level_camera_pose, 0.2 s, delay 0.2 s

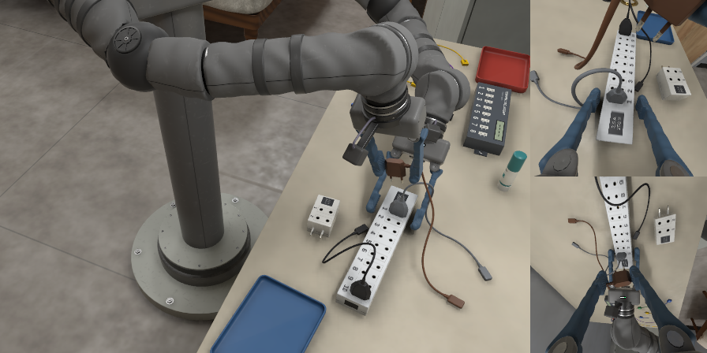R 223 589 573, 31 94 13, -86 22 47, 44. L 250 738 595, -36 67 -65, -88 0 48, 72. Camera 762, 0 73 68, 100 0 0
R556647393531594513414522547044 L563684399464567435412500548072

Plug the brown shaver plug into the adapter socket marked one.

R547643377531594513414522547034 L568674410464567435412500548072
